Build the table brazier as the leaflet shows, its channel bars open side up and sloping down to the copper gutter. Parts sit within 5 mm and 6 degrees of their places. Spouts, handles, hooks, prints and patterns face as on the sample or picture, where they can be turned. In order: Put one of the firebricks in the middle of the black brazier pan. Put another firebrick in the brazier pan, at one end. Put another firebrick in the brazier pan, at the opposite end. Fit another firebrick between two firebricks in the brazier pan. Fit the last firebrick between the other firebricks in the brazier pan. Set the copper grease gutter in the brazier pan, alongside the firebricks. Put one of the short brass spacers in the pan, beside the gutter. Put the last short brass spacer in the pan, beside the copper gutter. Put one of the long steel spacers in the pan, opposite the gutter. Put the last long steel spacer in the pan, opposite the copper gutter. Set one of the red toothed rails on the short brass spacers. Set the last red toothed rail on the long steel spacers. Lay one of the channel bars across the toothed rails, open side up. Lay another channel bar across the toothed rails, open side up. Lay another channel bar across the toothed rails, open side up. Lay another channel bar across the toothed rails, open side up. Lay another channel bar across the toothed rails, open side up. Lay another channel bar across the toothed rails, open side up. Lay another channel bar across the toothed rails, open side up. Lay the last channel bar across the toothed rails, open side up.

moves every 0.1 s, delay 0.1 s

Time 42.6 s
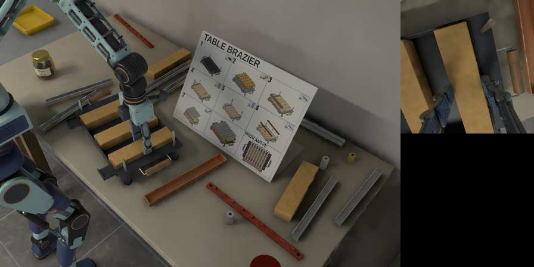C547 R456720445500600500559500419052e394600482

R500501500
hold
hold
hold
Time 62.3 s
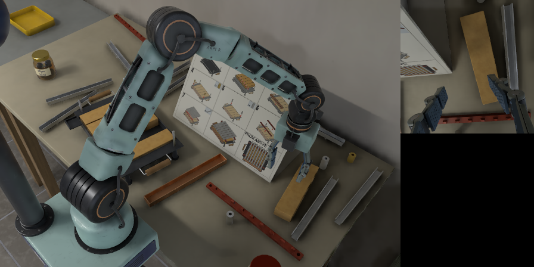C547 R564713413500600500584500446077e488598404

B500482500
B500485500
B500487500
B500489500
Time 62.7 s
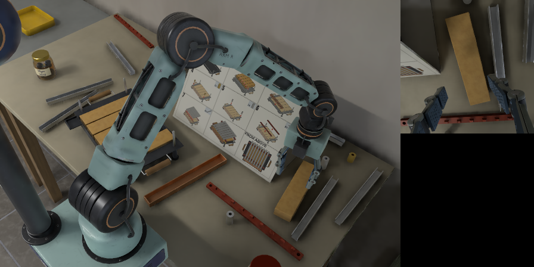C547 R569713408500600500584500446077e493598399

B500491500
B500493500
B500495500
hold
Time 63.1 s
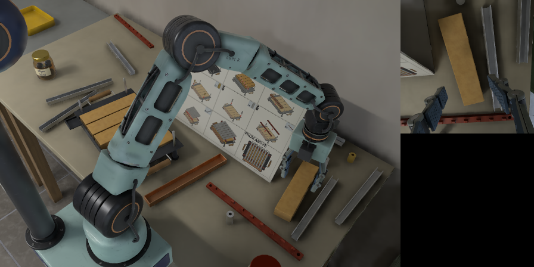C547 R572713405500600500584500446077e496598396

hold
hold
R498505501
R497511502
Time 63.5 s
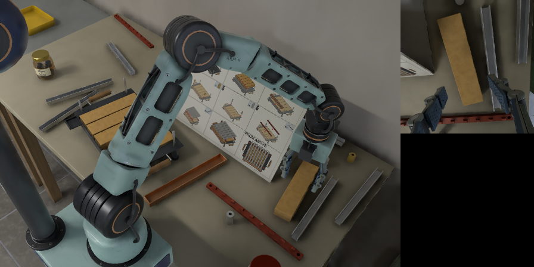C547 R572713405500600500584500446077e497598395

R496517503
R496520503
R497517502
R498513501
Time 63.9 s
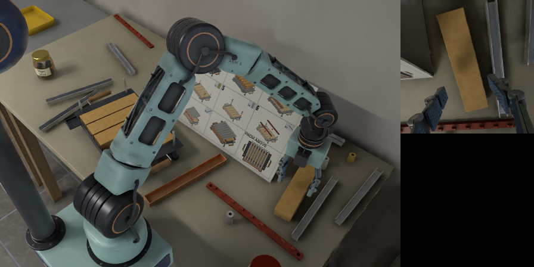C547 R570721406500600500584500446077e498600397

hold
R500502500
hold
hold
R505501507
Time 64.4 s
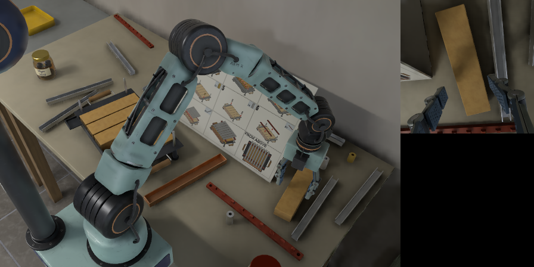C547 R570723406500600500584500446077e499601398

R511504513
R513509515
R511512514
R507513509
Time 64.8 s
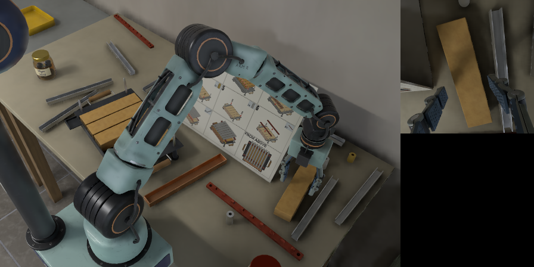C547 R574726412499600500584501446077e502605400

R503512502
R500507499500500499500
hold
hold
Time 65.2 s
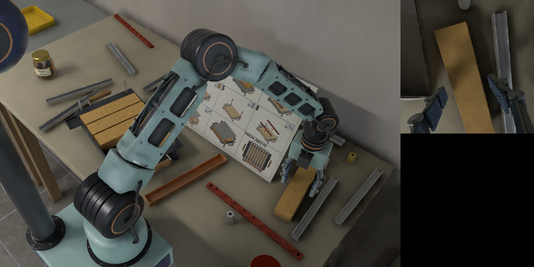C547 R575730413500600500584500446077e505609402

R501500500500500500464
hold
R500500500
hold
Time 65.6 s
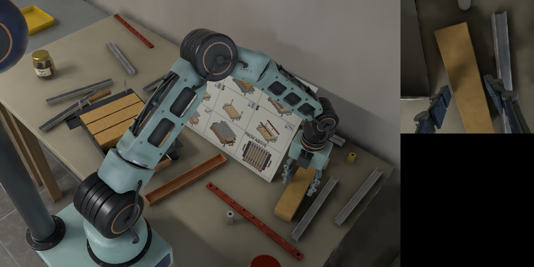C547 R575730413500600500584500446058e505609402

hold
hold
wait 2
Re497503506
Re494506513
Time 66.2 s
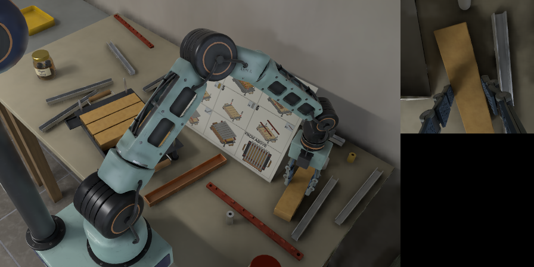C547 R575730413500600500584500446053e504609402

Re492508516
Re492509517
R500498500e492509515
R500491500e493502508
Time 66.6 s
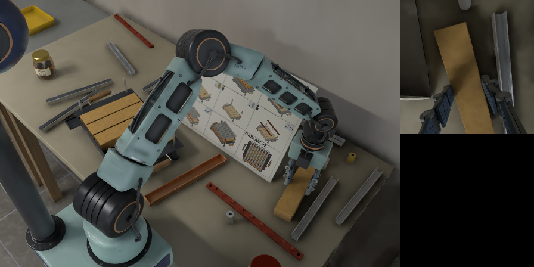C547 R575730413500600500584500446053e502612408

R499481499e492493500
R494469495
R485459489
R474460481500501500500
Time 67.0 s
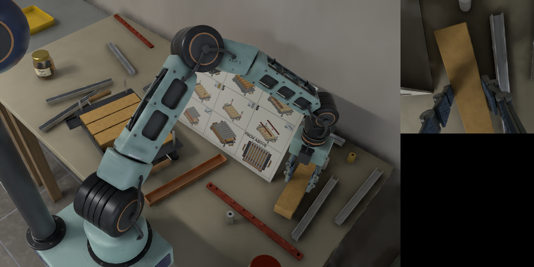C547 R574724412500600500584500446052e498609409

R467467476500503500500
R463474472500504501500e468470479
R461478473500503501500e468473478
R457482478500503501500
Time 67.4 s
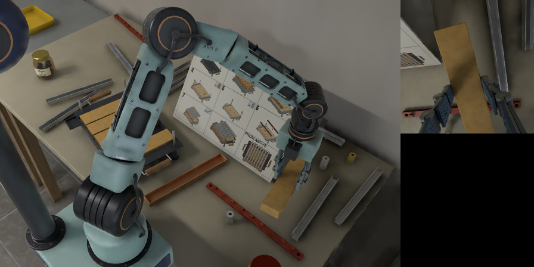C547 R561710403501600500582500443052e484595401

R453483486500504501500
R450484495500504501500
R450485504500504501500
R450486511500504501500
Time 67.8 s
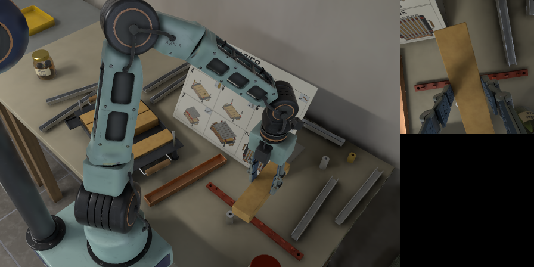C547 R541703396501600500579500439052e468583387

R450488516500503501500
R452489520500503501500
R454489523500504501500
R455489526500504501500
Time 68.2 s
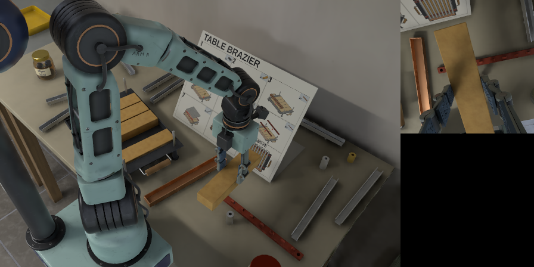C547 R522699402501600500576499435052e460577365

R455489527501503501500
R456490529501503501500
R456490530500504501500
R457491531500504501500
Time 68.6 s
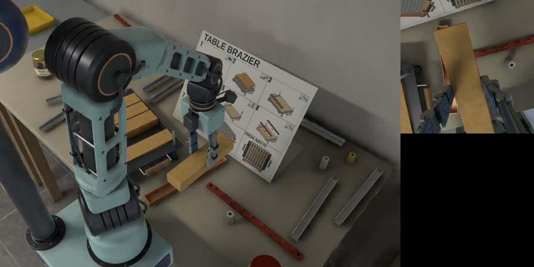C547 R503696413501600500572499431052e464576351

R457492532501504501500
R458493531501503500500
R458494532500503500500
R458496532500504501500
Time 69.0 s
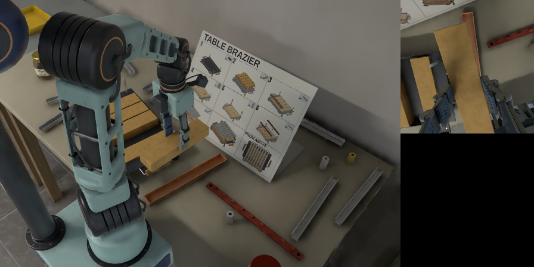C547 R482693428501600500567499426052e460576357

R458499532501504501500
R459502531501504500500
R459506531501503500500
R462512529500503500500
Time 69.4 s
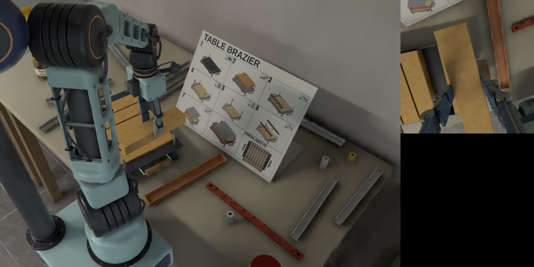C547 R464693442500600500562499422052e451577369

R466518526501503501500
R474524520501502501500
R483527514
R492523507
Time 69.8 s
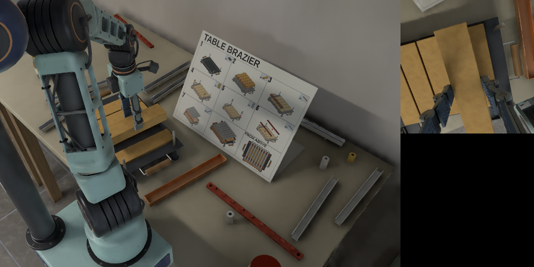C547 R449702454500600500559500420052e441581382

R498515503
R501506500
hold
hold
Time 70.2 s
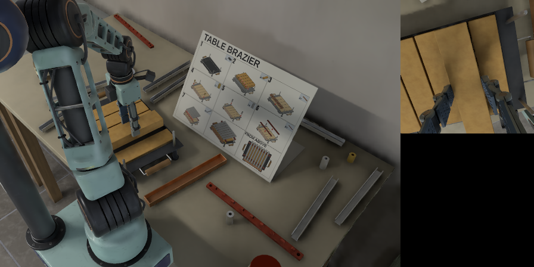C547 R447711456500600500559500420052e438584388

hold
hold
hold
R501497499
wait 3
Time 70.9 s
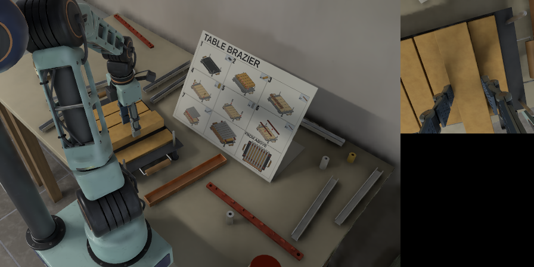C547 R447711455500600500559500420052e438584388

hold
R501498500
R503500501500501500500
R503501502
R503501502
R502501501500500499500
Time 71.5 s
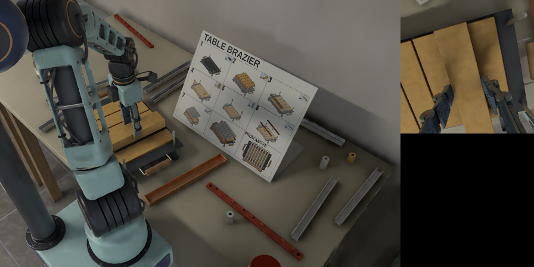C547 R448712456500600500559500419052e438585389

R502501500
R501502500
R500502500
R500502500
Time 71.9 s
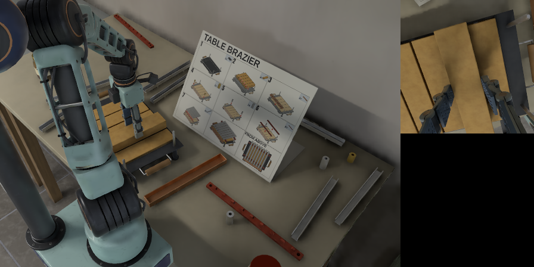C547 R449714456501600500559500419052e437586391

R500502499
R500502499
R500502500
R500502500
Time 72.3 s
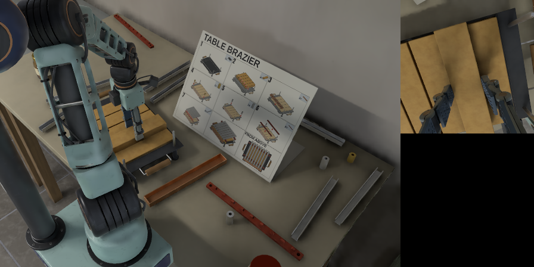C547 R449716456501600500559500419052e437586392

R500502499
R500502499
R500502500
R500502500
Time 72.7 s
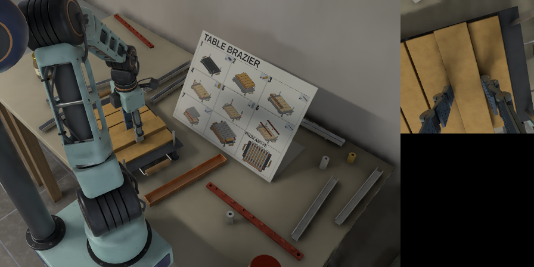C547 R449718456501600500559500419052e436587394

R500501500
R500499499
R500498500
hold
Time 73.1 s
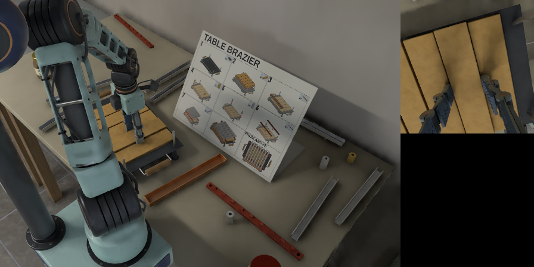C547 R449720456501600500559500419052e436588395

hold
R500500500500500500510
R500500500500500500507
hold
hold
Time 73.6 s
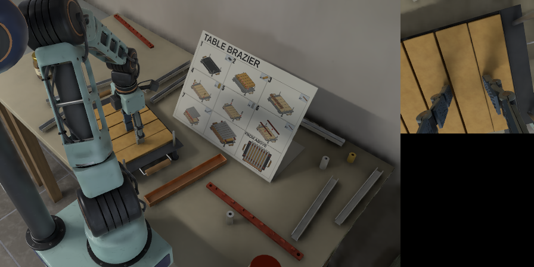C547 R449720456500600500559500419061e436588395

hold
hold
R500493499
R502486496500500500491
R509481487
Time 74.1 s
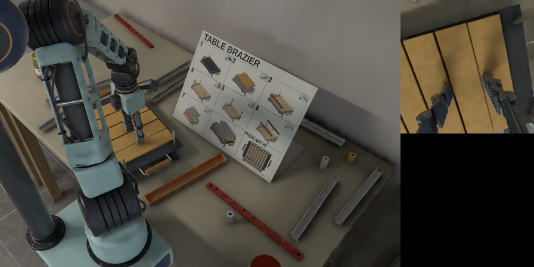C547 R449719456500600500559500419060e436587394

R516481477
R523483468
R527486463
R529488460
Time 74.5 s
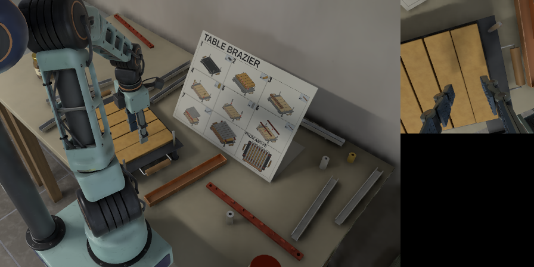C547 R455711447500600501559500419051e443582383

R529490460
R528491460499500500500
R528491460
R527493462
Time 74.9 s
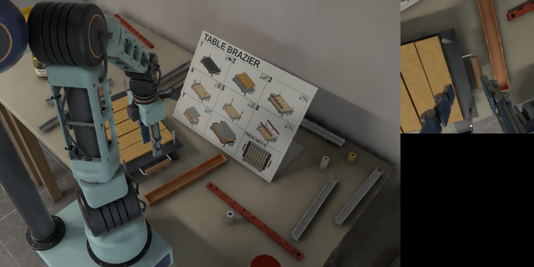C547 R467706430500600501559501419051e454577366

R524498468
R517504478
R509508487
R504506495
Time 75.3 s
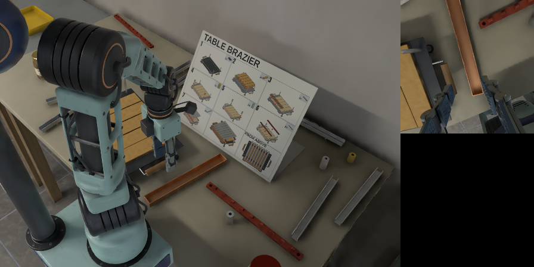C547 R477705416500600501559501419051e461576352

hold
hold
hold
hold
hold
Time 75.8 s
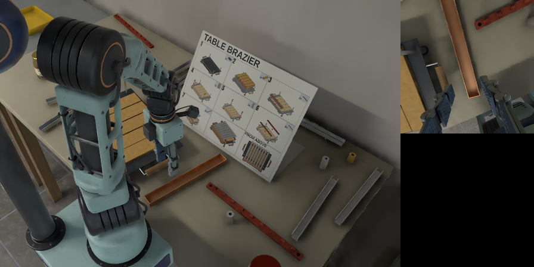C547 R478707415500600500559500419051e461576353

hold
R499500501
hold
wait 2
R506505503
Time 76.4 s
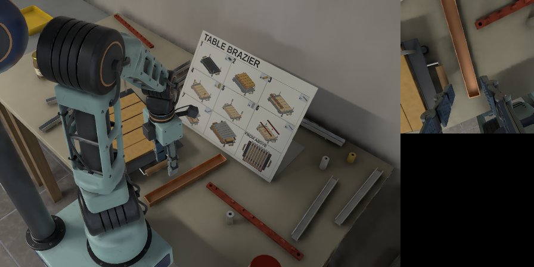C547 R478707415500600500559500419051e461576353

R511511508
R517519514
R523527517
R525534517e483515568
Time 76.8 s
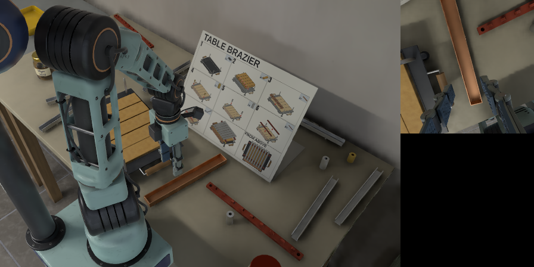C547 R482711418500600500559500419051e457577365

R523538516
R516535511
R508528505
R502520501
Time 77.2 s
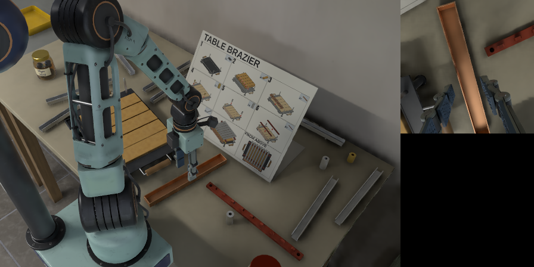C547 R491725424500600499559499419051e454584392

R500513500
R500506499
hold
hold
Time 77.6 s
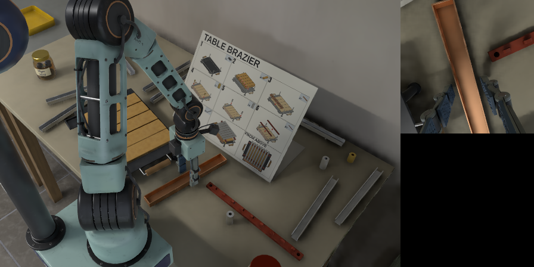C547 R492733425500600500559500419051e457587398

R500499501500500500472
hold
R500500500
hold
